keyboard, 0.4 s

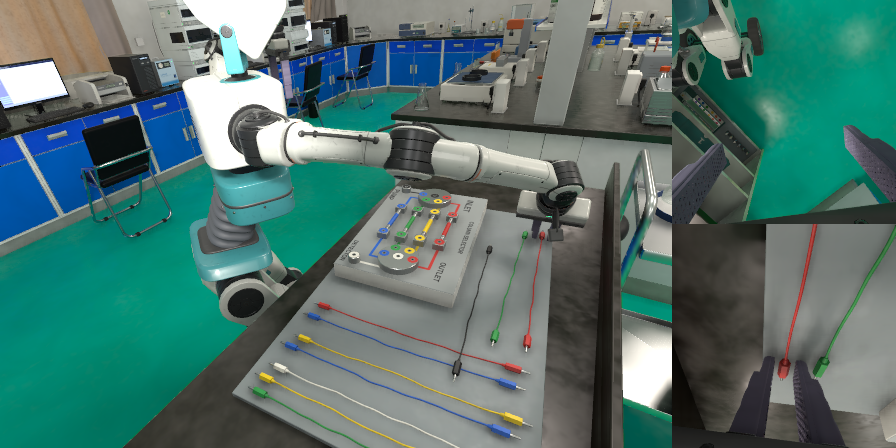R 469 531 745, 28 82 50, -87 0 49, 21. L -208 252 1318, 0 100 0, -41 0 91, 128. Base. Camera 558, -4 52 85, 100 8 0

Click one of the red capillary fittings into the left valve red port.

R> a2 r7 x21
